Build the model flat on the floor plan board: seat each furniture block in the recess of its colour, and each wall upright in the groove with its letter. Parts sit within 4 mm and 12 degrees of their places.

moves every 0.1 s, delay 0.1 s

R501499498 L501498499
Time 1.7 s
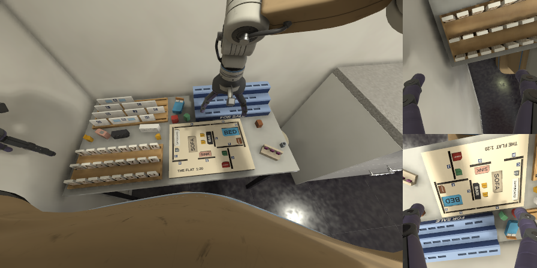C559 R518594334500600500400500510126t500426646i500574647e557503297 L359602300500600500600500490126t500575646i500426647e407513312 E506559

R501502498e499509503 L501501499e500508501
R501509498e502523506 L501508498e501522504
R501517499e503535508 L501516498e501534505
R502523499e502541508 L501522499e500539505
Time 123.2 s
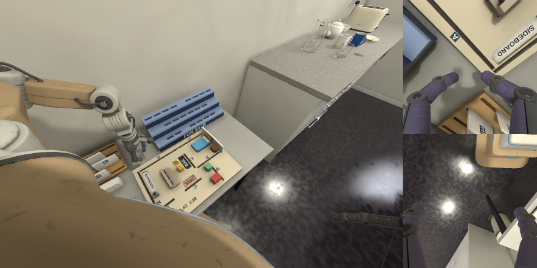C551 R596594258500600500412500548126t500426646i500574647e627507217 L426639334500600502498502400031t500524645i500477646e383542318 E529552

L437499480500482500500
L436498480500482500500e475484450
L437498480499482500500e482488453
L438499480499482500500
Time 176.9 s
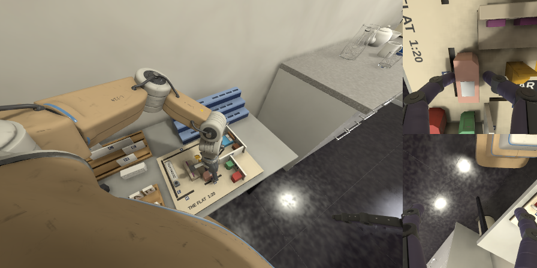C551 R596594257500600500412500548126t500426646i500574647e626507217 L507653318502600498452503588039t500528646i500472647e463554336 E529552

L499492499
L499484500e501487503
L496474501
L490469501
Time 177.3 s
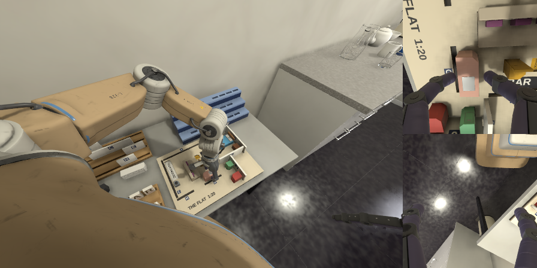C551 R596594257500600500412500548126t500426646i500574647e626507217 L507648318502600498452503588039t500528645i500472647e463552336 E529552

L479477503
L468488505500499501500
L454495507
L445498509
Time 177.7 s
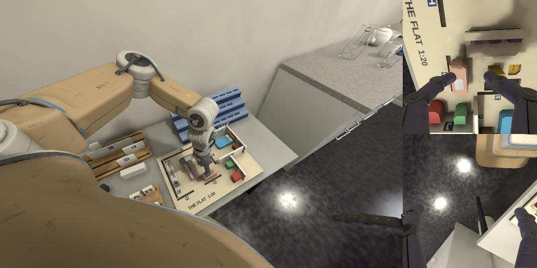C551 R596594257500600500412500548126t500426646i500574647e626507217 L497640320502600498452502588039t500528645i500472647e455546340 E529552

L439499510
L436499511e438493500
L436499510501500501500
L436499510
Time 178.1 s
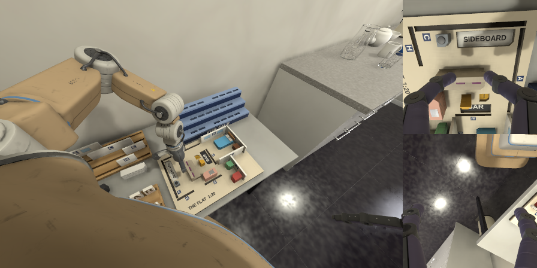C551 R596594257500600500412500548126t500426646i500574647e626507217 L471640324502600498452502587039t500528645i500472647e431544342 E529552

L436499510
L436499511500499501500
L437499511
L437499510
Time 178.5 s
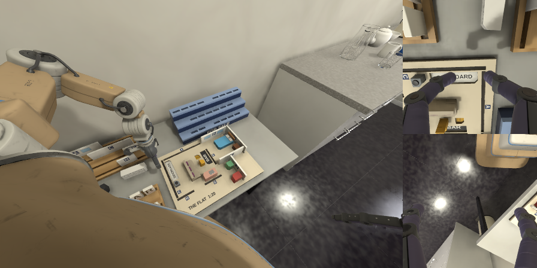C551 R596594257500600500412500548126t500426646i500574647e627507217 L444640329501600499451501587039t500528645i500472647e402541333 E529552

L438499510501500501500
L440499509
L447499508501499501500
L457499506
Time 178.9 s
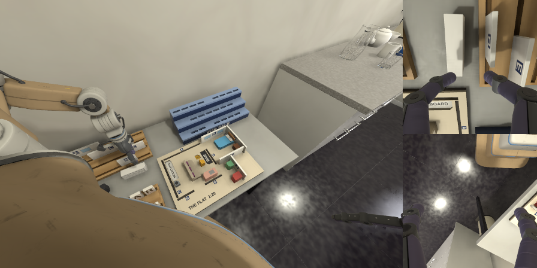C551 R596594258500600500412500548126t500426646i500574647e627507217 L418640334501600499451501587039t500528645i500472647e380539315 E529552

L471499504
L482500503
L492500501
hold
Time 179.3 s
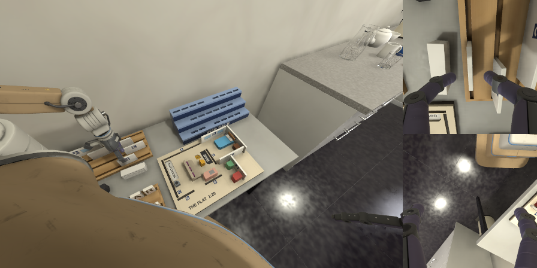C551 R596594258500600500412500548126t500426646i500574647e627507217 L407641336500600500450500587039t500528645i500472647e375539307 E529552

L500498498
hold
L500499499t500496501i500505500
L501504499
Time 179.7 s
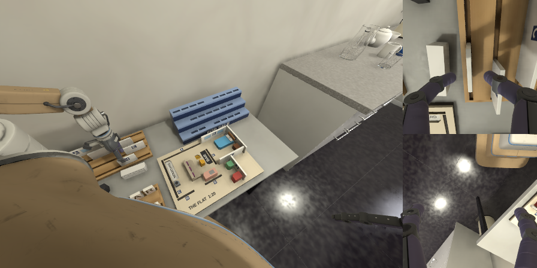C551 R596594258500600500412500548126t500426646i500574647e627507217 L406641336500600500450500587038t500527646i500473647e374539306 E529552

L502510498500501500500t500496500i500505500
L501513499t500495500i500505500
L500514499t500494500i500505500
L500511498i500505500
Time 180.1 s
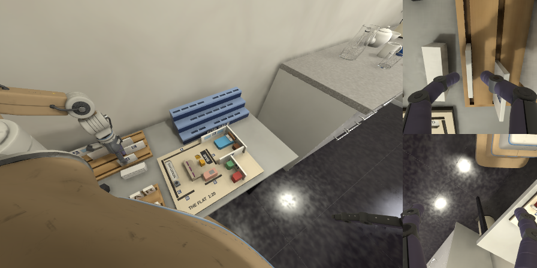C551 R596594258500600500412500548126t500426646i500574647e627507217 L407646336500600500451500587027t500522646i500479647e376539309 E529552

L501507499t500495500i500505500
Lt500495500i500505500
Lt500495500i500505500
Lt500495500i500505500
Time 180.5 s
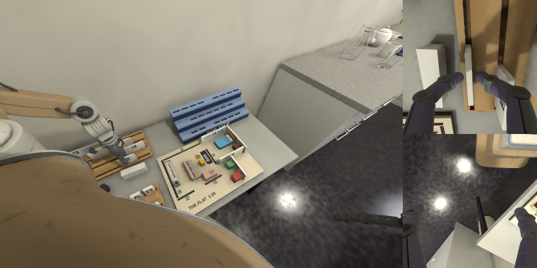C551 R596594258500600500412500548126t500426646i500574647e627507217 L407649336500600500451500587015t500516646i500484647e377540311 E529552

Lt500495500i500505500
Lt500495500i500505500
Lt500495500i500505500
Lt500495498i500507497
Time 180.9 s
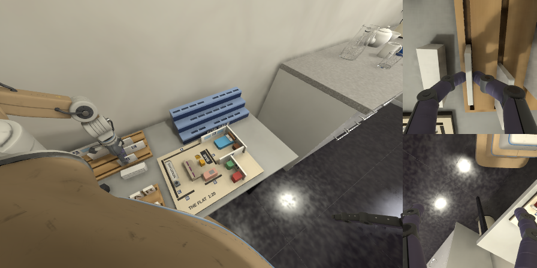C551 R596594258500600500412500548126t500426646i500574647e627507217 L407649336500600500451500587005t500510647i500489647e377540311 E529552

Lt500485492i500522488
Lt500476485i500535477
Lt500473483i500538473
Li500538474
hold
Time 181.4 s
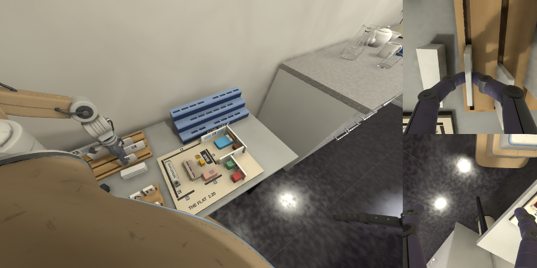C551 R596594258500600500412500548126t500426646i500574647e627507217 L407649336500600500451500587001t500508645i500490646e377540311 E529552

Lt500475485
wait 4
L502498498
hold
hold
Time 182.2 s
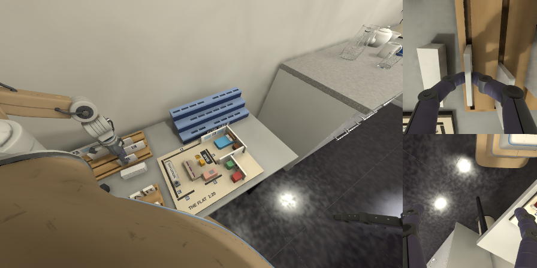C551 R596594258500600500412500548126t500426646i500574647e627507217 L407649336500600500451500587001t500508645i500490646e377540311 E529552

hold
L500492499
L501484499
L507475498
L514470499
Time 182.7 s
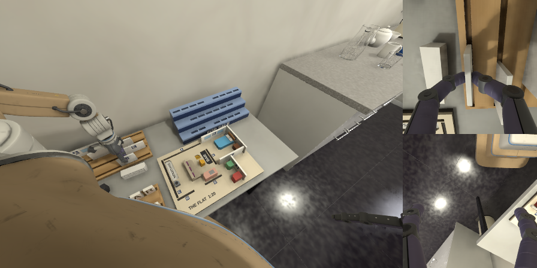C551 R596594258500600500412500548126t500426646i500574647e627507217 L407646336500600500451500587001t500508645i500490646e376540309 E529552

L525477498
L537487496
L548495492499500500500
L557497488499500499500
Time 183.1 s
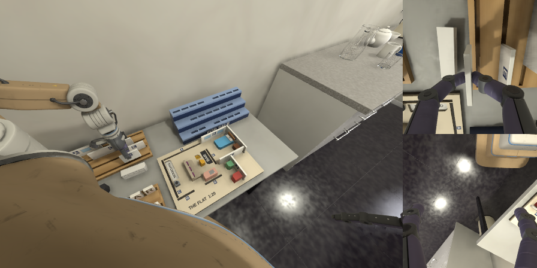C551 R596594258500600500412500548126t500426646i500574647e627507218 L417637335500600500451500587001t500508645i500490646e378539312 E529552

L559498483e540504541
L557499478499500499500e549504540
L555499474e554503538
L554499470499500499500e560506533
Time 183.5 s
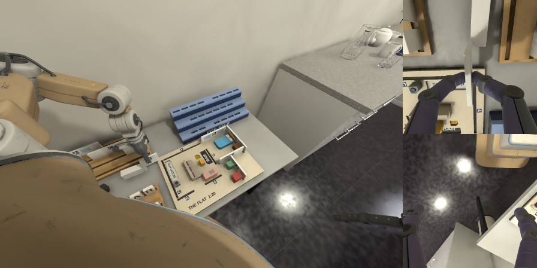C551 R596594258500600500412500548126t500426646i500574647e626507217 L442636329501600499451501587001t500508645i500490646e395541329 E529552

L552498466499500499500
L551499462
L546501459499500499500
L541505458498500498500e569509504
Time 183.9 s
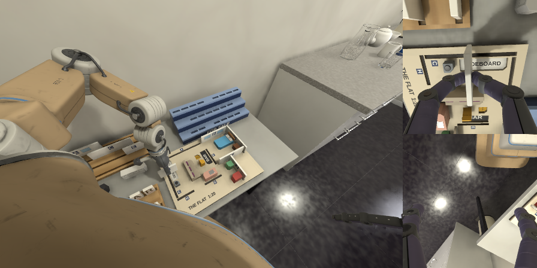C551 R596594258500600500412500548126t500426646i500574647e626507217 L464637315501600498451502587001t500508645i500490646e423544341 E529552

L532511462e560508498
L524516468
L515515478
L508511486
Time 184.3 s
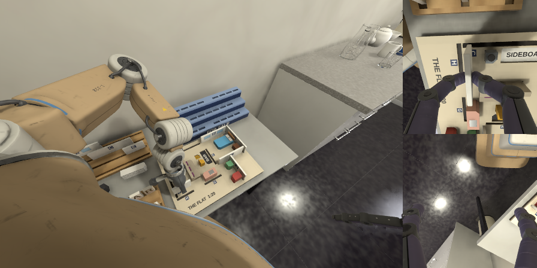C551 R596594257500600500412500548126t500426646i500574647e626507217 L478641299503600497451504587001t500508645i500490646e449550341 E529552

L502505494
hold
L499499500
hold
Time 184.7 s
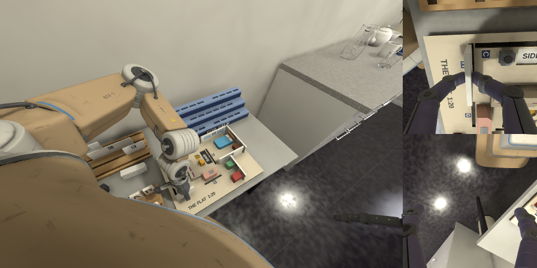C551 R596594258500600500412500548126t500426646i500574647e626507217 L481645296503600497451504587001t500508645i500490646e454553339 E529552

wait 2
L498499500
hold
L498499500
hold
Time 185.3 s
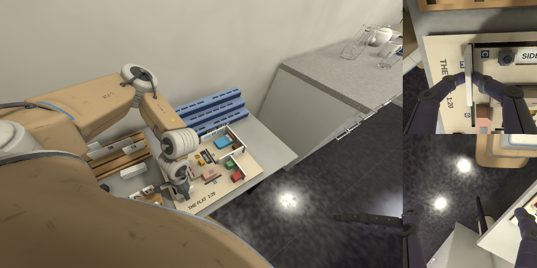C551 R596594258500600500412500548126t500426646i500574647e626507217 L481645296503600497451504587001t500508645i500490646e453553339 E529552

hold
hold
L499500499
L499501499
L499502499i500539473
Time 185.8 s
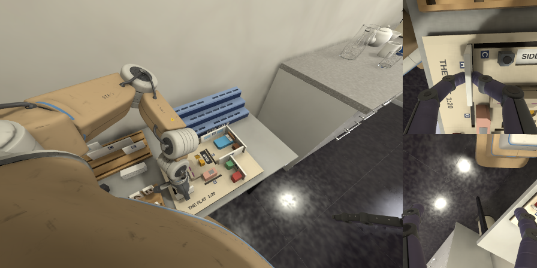C551 R596594258500600500412500548126t500426646i500574647e626507217 L480645296503600497451504587001t500508645i500490646e453553339 E529552

L499503499
L499504499
L499505500
hold
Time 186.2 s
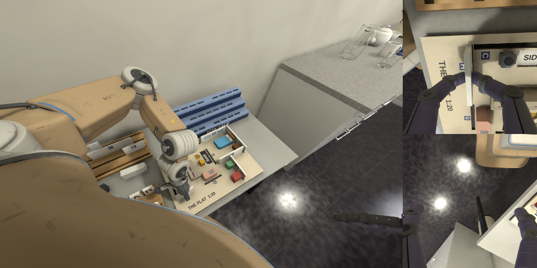C551 R596594258500600500412500548126t500426646i500574647e626507217 L480647296503600497451504587001t500508645i500490646e453555339 E529552

L498500499
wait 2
Lt500481490i500531482
Lt500493497i500512495
Lt500501500i500499500
Lt500503500i500497500
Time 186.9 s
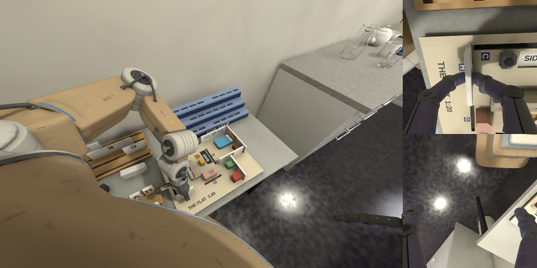C551 R596594258500600500412500548126t500426646i500574647e626507217 L480647296503600497451504587002t500509645i500490646e452556339 E529552

Lt500505500i500495500
Lt500515500i500487500
hold
Lt500509500i500492500
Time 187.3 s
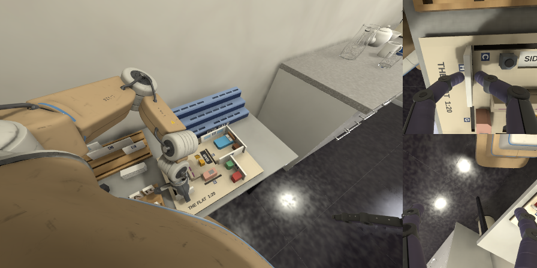C551 R596594258500600500412500548126t500426646i500574647e626507217 L480648296503600497451504587025t500521646i500479646e452556339 E529552

hold
hold
L500498500
L500492500
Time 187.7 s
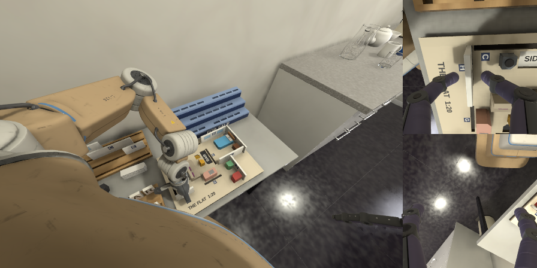C551 R596594258500600500412500548126t500426646i500574647e626507217 L480648296503600497451504587031t500524646i500477646e452556339 E529552

L499485500
L497479502
L495478506
L489486515
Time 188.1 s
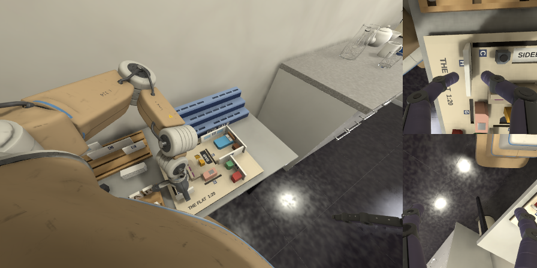C551 R596594258500600500412500548126t500426646i500574647e626507217 L480641297503600497451505587031t500524646i500477646e452552340 E529552

L482494525
L471498535
L462499540501500500500e434486500
L454499541
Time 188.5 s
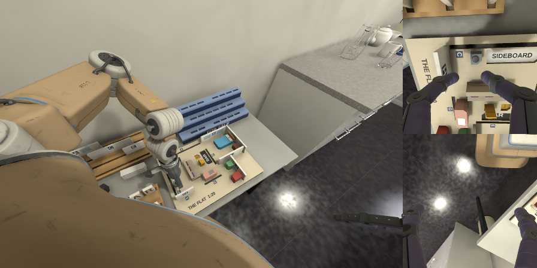C551 R596594258500600500412500548126t500426646i500574647e626507217 L470639309503600497451504587031t500524646i500477646e436546342 E529552

L451499537501500501500
L445499533
L444499527
L441499523501500501500
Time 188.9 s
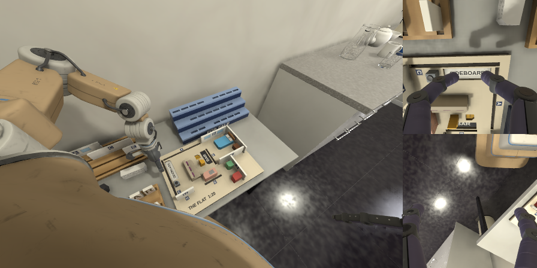C551 R596594257500600500412500548126t500426646i500574647e626507217 L447639326503600497451504587031t500524646i500477646e399541332 E529552

L438499519
L439499512
L438499508501500501500
L437498503
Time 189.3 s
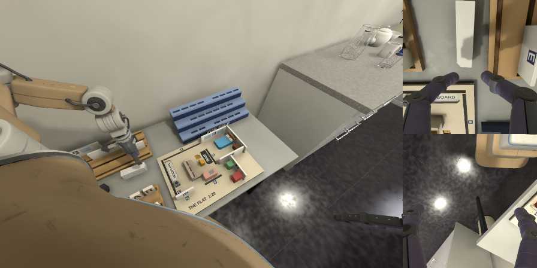C551 R596594258500600500412500548126t500426646i500574647e627507217 L423639332502600498451503587031t500524646i500477646e383539318 E529552

L437498497501500501500
L436499492e477501452
L439499488501500501500e482502455
L441499483e487501459
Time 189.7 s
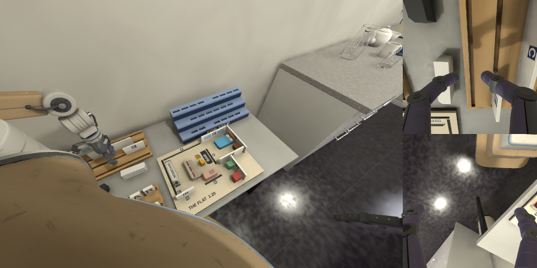C551 R596593258500600500412500548126t500426646i500574647e627507217 L396639331502600499451502587031t500524646i500477646e370539298 E529552

L441498478501500502500e490497461
L443498474e493495463
L445498470e495494466
L448499465e498494468
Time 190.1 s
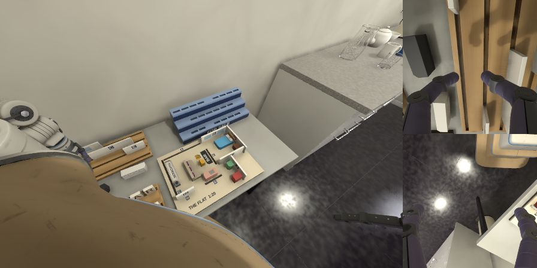C551 R596594258500600500412500548126t500426646i500574647e627507218 L371639321501600499450501587031t500524646i500477646e366538280 E529552

L452499463e498495470
L460498464
L469498469501499501500
L479499477
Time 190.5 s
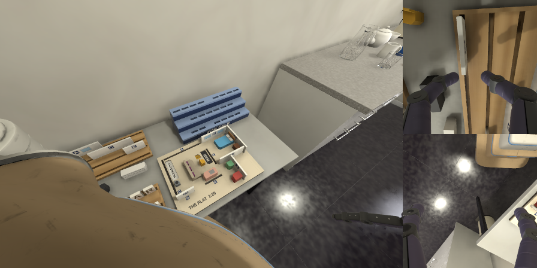C551 R597593258500600500412500548126t500426646i500574647e627507218 L352638307501600500450501587031t500524646i500477646e365535268 E529552

L488500486500500501500
L495500493
hold
hold
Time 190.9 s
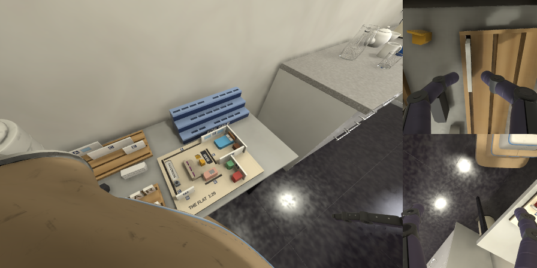C551 R597593258500600500412500548126t500426646i500574647e627507218 L347639302500600500450500587031t500524646i500477646e365534264 E529552

hold
hold
hold
L502498499
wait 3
